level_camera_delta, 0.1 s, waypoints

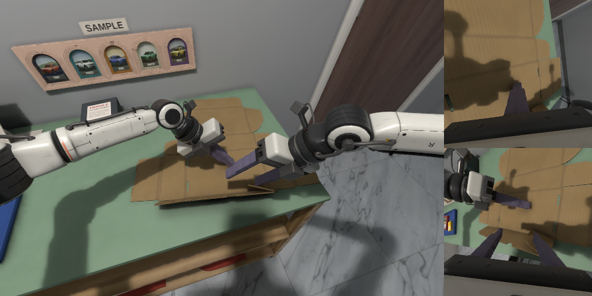R 60 439 272, -55 82 16, 84 54 9, 85. L 25 508 370, 58 81 7, 81 -59 8, 0. Base. Head -2 50. Camera 1284, 0 77 64, 100 0 0

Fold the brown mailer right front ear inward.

R507499508500500500500 L500517497498501504501 B500500500 E496499
